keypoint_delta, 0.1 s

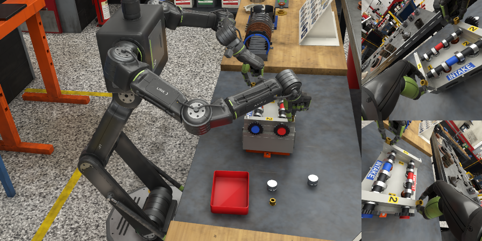R 322 860 1221, 1 100 0, 55 0 83, 3, tips 16 35 123, 16 61 125, 7 44 64, -10 41 57, -21 41 52. L 223 859 1466, 0 100 0, -98 0 20, 5, tips 14 -32 123, 17 -62 126, 7 -44 67, -10 -40 60, -22 -40 54. Base. Camera 1026, -4 57 82, 100 7 0

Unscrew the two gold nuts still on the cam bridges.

R499500499509501502492501500t502516494i503481492m500501499r499500499l500501499 L500500499496500510503500494t500505500i501495500m500500500r500500500l500500500 B500500500
